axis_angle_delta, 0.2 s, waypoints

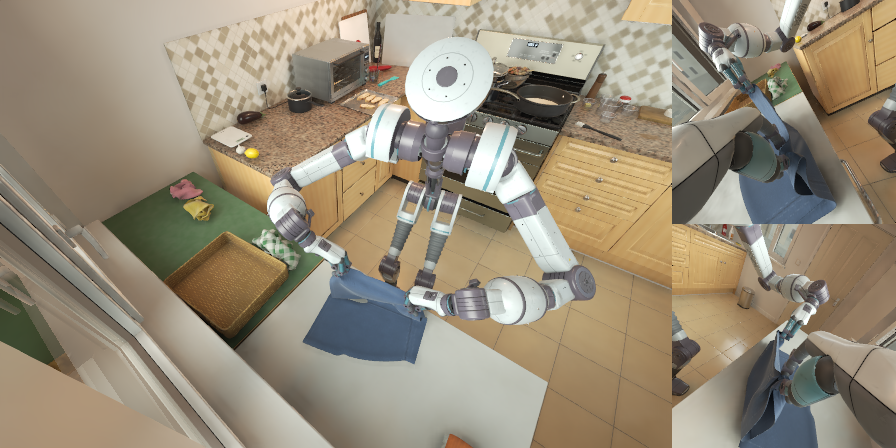R 545 -167 959, -5 12 -99, -1 99 13, 0, tips 23 65 149, 29 83 154, 6 53 151. L 517 131 881, -5 -12 -99, 0 99 -12, 0, tips 24 -65 149, 30 -85 154, 7 -54 151. Base. Camera 1103 174 1859, -60 -36 -71, -48 87 -4

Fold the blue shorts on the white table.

right position: 2.5 0.1 -2.4; rotation: 0.02 1.00 -0.01 2.6; thumb: 0.1 1.4 -0.7; index: 0.0 -1.5 -0.5; middle: 0.0 -0.1 0.0
left position: 1.3 0.1 -1.5; rotation: -0.02 1.00 0.03 2.8; thumb: 0.1 -1.4 -0.8; index: -0.1 1.3 -0.3; middle: 0.0 0.3 -0.1
base: 0.0 0.0 0.0
